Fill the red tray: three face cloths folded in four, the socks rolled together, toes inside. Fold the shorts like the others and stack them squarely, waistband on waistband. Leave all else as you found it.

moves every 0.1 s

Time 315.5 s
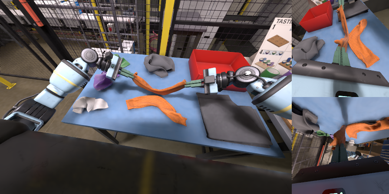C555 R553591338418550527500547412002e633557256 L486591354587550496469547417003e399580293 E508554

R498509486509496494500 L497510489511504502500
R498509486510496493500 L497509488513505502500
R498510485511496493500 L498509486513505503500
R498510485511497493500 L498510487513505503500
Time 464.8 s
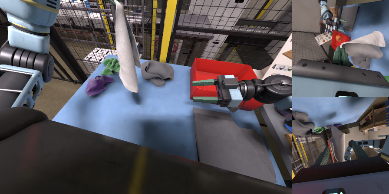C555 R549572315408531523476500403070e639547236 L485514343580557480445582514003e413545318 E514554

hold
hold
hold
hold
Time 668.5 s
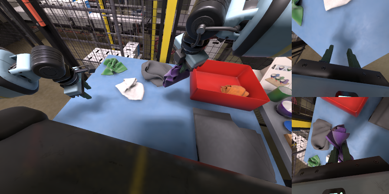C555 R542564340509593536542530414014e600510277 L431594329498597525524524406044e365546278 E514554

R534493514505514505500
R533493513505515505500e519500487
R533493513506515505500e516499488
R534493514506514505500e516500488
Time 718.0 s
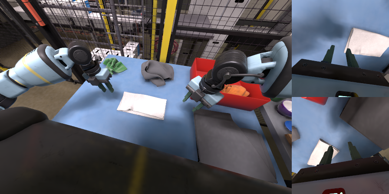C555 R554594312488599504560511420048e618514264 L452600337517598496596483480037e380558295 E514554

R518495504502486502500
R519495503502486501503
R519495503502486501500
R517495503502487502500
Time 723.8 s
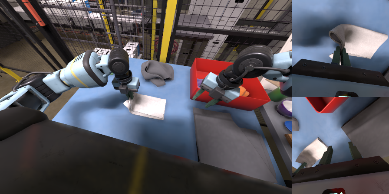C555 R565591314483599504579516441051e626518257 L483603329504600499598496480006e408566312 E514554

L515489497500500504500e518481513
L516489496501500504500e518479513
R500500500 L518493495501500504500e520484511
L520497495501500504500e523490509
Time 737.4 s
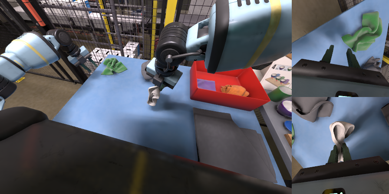C555 R519579327499597526581516443014e586504281 L415602386524595519577469556042e384550301 E514554

R521483510504515500500
R522483509504515501500
R521483509503515501500
R520483509503515501500
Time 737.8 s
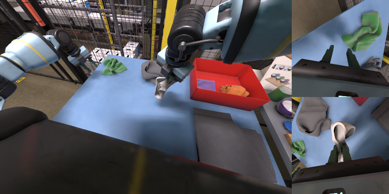C555 R528571331504595530566520428014e590500277 L415602386524595519577469556042e384550301 E514554

R521483510504514500500
R522484510504514501500
R526488512504515503500e511493490
R530492514505515504500
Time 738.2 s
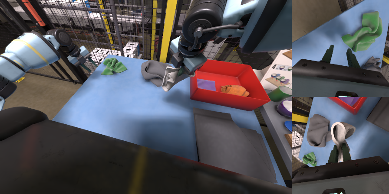C555 R539565336508593535548527416014e594496273 L415602386524595519577469556042e384549301 E514554

R532492515505515505500
R533492515505515505500
R533493515506515505500
R533493515506515505500
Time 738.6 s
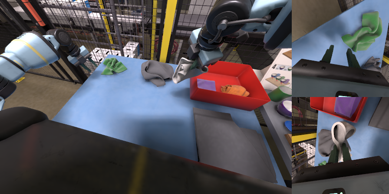C555 R553562342510591541526537411014e602497268 L415602386524595519577469556042e384549301 E514554

R532493515506514505500
R532494516505514505500e512501492
R532497517504512505500
R532500518503510504500
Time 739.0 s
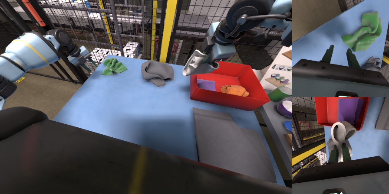C555 R568560349511589544505544410013e608499265 L415602386524595519577469556042e384550301 E514554

R532503518502509504500
R531503518502509504500
R531503518502509504500
R531502518502509504500
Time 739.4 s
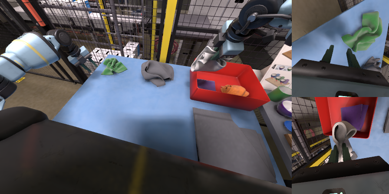C555 R582561358512588545491546412013e611504265 L415602386524595519577470556042e384550301 E514554

R531502519502509505500
R530504518502508504500
R524510515500505503500
R516515513498502501500
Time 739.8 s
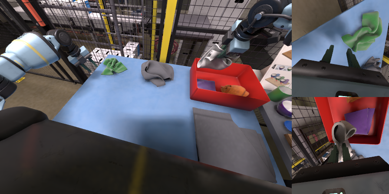C555 R593565365511589544480546413013e613509267 L415602386524595519577470556042e384550301 E514554

R512518512498501500500
R511519512498500501500
R512519512497500501500
R512518511497501501500
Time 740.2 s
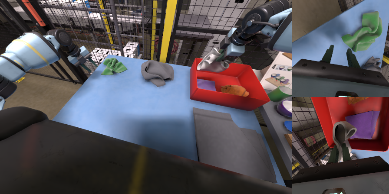C555 R599573370510591540480541411013e610516272 L415602386524595519577470556042e384550301 E514554

R507517508497501501500
R502517505497500500500
R500517503497500500500
R501516503498500501500
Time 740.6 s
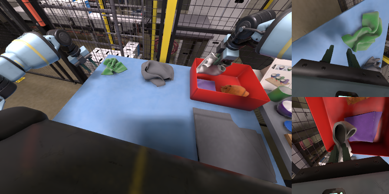C555 R600581372509593536479537410013e607521276 L415602386524595519577470556042e384550301 E514554

R501517503497500501500
R500516502497500501500
R500510501
hold
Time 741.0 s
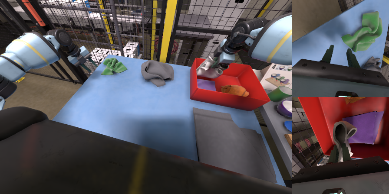C555 R600586373508594534479535409013e604525278 L415602386524595519577470556042e384550301 E514554

hold
hold
hold
hold
hold
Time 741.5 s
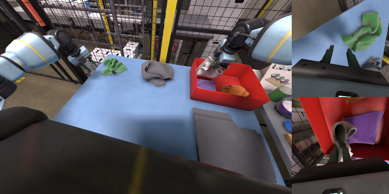C555 R600586373508594534479535409013e604525278 L415602386524595519577469556042e384550301 E514554

hold
hold
R501505499
R502510498e501501500
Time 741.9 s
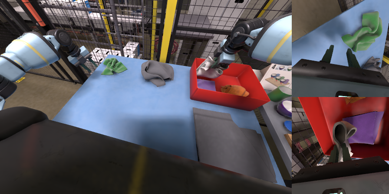C555 R600587373508594534479535409013e605526278 L415602386524595519577469556042e384550301 E514554

R503513498
R503511498499500500500
R501509494498500500500
R498506491498500501500
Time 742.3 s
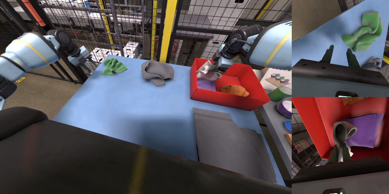C555 R601592371508594532479533408013e605527278 L415602386524595519577470556042e384550301 E514554

R498505489497500501500
R497505488496500501500
R497505489496500501500
R497505489497500501500
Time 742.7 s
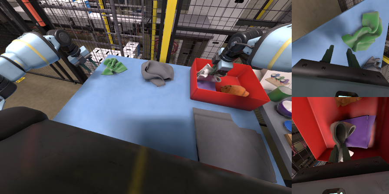C555 R600594366507596528478529407013e608527276 L415602386524595519577469556042e384550301 E514554

R497507489496500501500
R498509490494500501500
R497511490494500502500
R496511490494500502500
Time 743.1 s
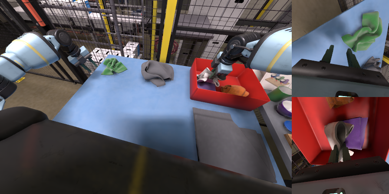C555 R599598362505598521478522405013e609528276 L415602386524595519577470556042e384550301 E514554

R497510490494500501500
R497510490494500501500
R498511491494500502500
R499512493494500502500
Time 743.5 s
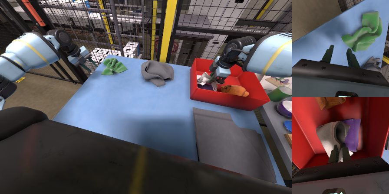C555 R598603358503599512477513403013e608530277 L415602386524595519577469556042e384550301 E514554

R499512494494500501500
R498512494494500501500
R498512494494500501500
R499512495494500502500
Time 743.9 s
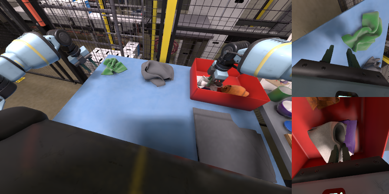C555 R597608355501600503477504403012e605534279 L415602386524595519577470556042e384550301 E514554

R500507497496500501500
hold
hold
hold
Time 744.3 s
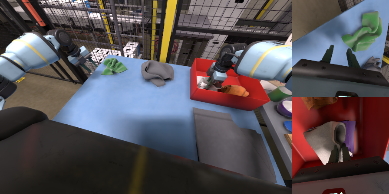C555 R597610354500600500477500403012e604536280 L415602386524595519577469556042e384550301 E514554

hold
R499500497500500500510
R498499494500500500526
R499498493
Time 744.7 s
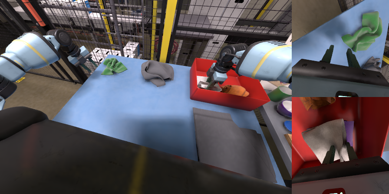C555 R597609353500600500477500403038e605535279 L415602386524595519577469556042e384550301 E514554

R499498493500500500522
R498498493
R498497494
R500488497
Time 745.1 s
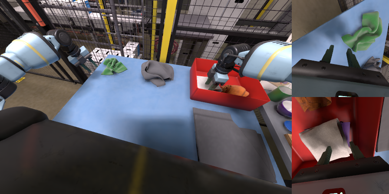C555 R596608350500600500477500403058e609533276 L415602386524595519577469556042e384550301 E514554

R500479500
R500474501e499483499
R500474501e499484498
R499472501502500501500
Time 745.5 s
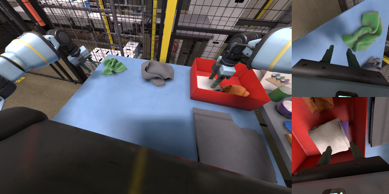C555 R596596350500600501477501403058e609527275 L415602386524595519577470556042e384550301 E514554

R499472499505501502500
R499472498507501502500
R499474499506501502500
R499484500
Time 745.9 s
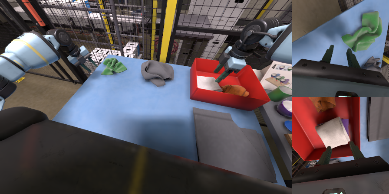C555 R596585350497599510476509403058e614520270 L415602386524595519577469556042e384550301 E514554

hold
R499500501500500500500
R500500500
hold
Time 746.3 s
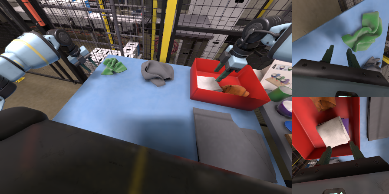C555 R595584350497599510476509403058e614520270 L415602386524595519577470556042e384550301 E514554

hold
hold
R489496493502500507497
R478492485504499513500
R474490482505499515500
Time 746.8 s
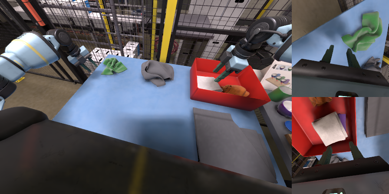C555 R591583347488598513475510404055e618519266 L415602386524595519577469556042e384549301 E514554

R474490482505499516500
R474491482505499516500e519502478
R474492483504500516500
R474495486503499515500
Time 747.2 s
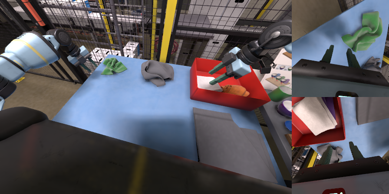C555 R579579339465592520474511404055e627521257 L415602386524595519577469556042e384549301 E514554

R474499488502499515497
R475501490502499515500
R475501491502499514500
R475501490501499514500
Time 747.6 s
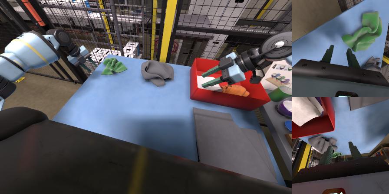C555 R568578334446581522473508404052e630526253 L415602386524595519577469556042e384549301 E514554

R474501490501498514500
R474501490502498514500
R474502490502499515500
R475502490502499515500
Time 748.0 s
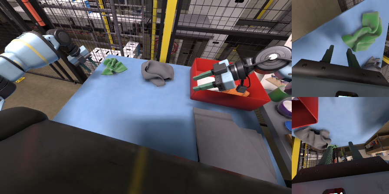C555 R556579330430567523474505404052e633534250 L415602386524595519577469556042e384549301 E514554

R475502491502499514500
R473504496501499512500e498516503
R473507502501499511500e493516510
R472508505501498511500
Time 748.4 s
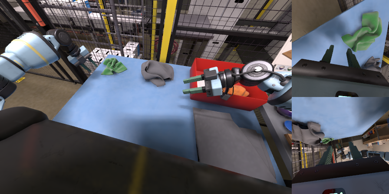C555 R544581328418552523474502403052e632542252 L415602387524595519577469556042e384550301 E514554

R474508504500499510500
R484505502500500506500
hold
hold
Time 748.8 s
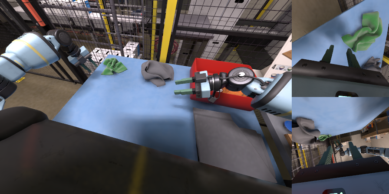C555 R537584329413544522475500403052e629548255 L415602386524595519577470556042e384550301 E514554

hold
L511496506503504503500
L522492511506509506500
L527490513507511507500
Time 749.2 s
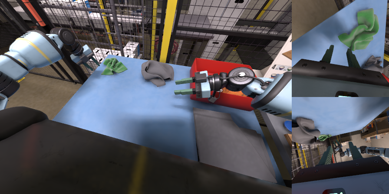C555 R537584329413544522475500403052e629548255 L419600389521595521582471549042e386549303 E514554

R500500500 L526490513506511506500
L525490513506511506500
L525490513507511506500e515493513
L526490513507511506500
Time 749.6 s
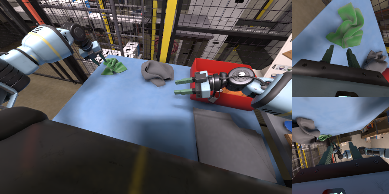C555 R537583329413544522475500403052e629548255 L431596395516595527591475532042e393547309 E514554

L526492513507511507497
L524500512506511508500
L522508510505511509500
L522512509504510510500
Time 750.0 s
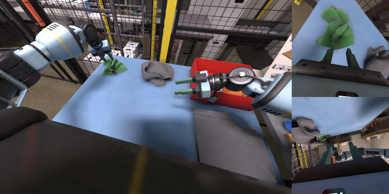C555 R537583329413544522475500403052e629547255 L441595400510594533598484513039e401547313 E514554

L522512509504510510500
L522512510504511510500
L522512510505511510500
L522512509505510510500
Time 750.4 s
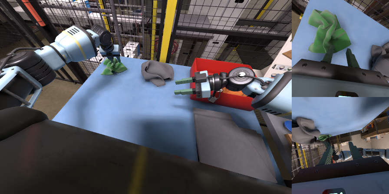C555 R537583329413544522475500403052e629547255 L451601404502592538600500497039e411549317 E514554

L521512509504510510500
L521512509504510510500
L520511508504510510500
L513507505503506506500
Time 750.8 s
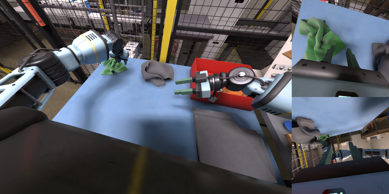C555 R537583329413544522475500403052e629547255 L460606408494590544597515482039e422550320 E514554

hold
hold
hold
L501508503
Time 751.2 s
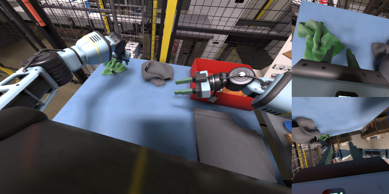C555 R537583329413544522475500403052e629547255 L461607409493589545597517480039e423551320 E514554

L503516506
L503519507
L503517506
L502515503
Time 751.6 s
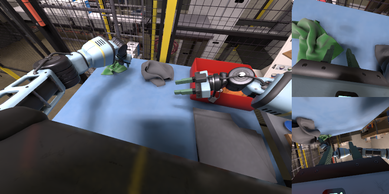C555 R537583329413544522475500403052e629547255 L462614411493589545597517480039e428554321 E514554

L501513501
L500512500e502502500
L500512500e503502500
L500506500
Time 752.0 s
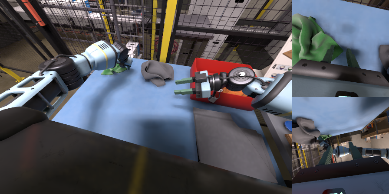C555 R537583329413544522475500403052e629547255 L463619412493589545597517480039e430556320 E514554

L500502500500500500492
L498501500
L498501500500500500485
L498501500
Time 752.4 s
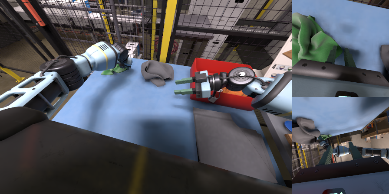C555 R537583329413544522475500403052e629547255 L462620412493589545597517480023e430556320 E514554

L498501500500500500490
L498501501500500500490
L498500501500500500494
L498500500
